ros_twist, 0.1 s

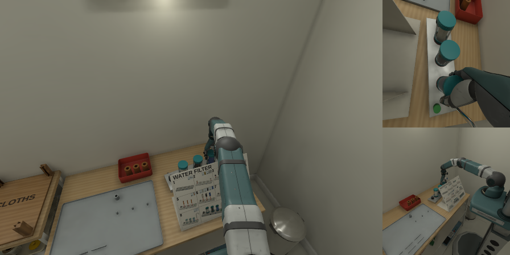R 658 -235 133, -38 -47 -80, 50 62 -60, 69, tips 12 42 124, 24 124 115, 4 130 119. Base. Camera 20 146 940, 74 -25 -62, -32 -95 0

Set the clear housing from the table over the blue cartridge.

twist: {linear: {x: -0.021, y: 0.064, z: 0.001}, angular: {x: -0.03, y: -0.02, z: -2.23}}
gripper: {position: 0.055}
thumb: {thumb_x: 0.000, thumb_y: 0.000, thumb_z: 0.000}
index: {index_x: 0.000, index_y: 0.000, index_z: 0.000}
middle: {middle_x: 0.000, middle_y: 0.000, middle_z: 0.000}
cmd_vel: {linear: {x: 0.000, y: 0.000}, angular: {z: 0.00}}
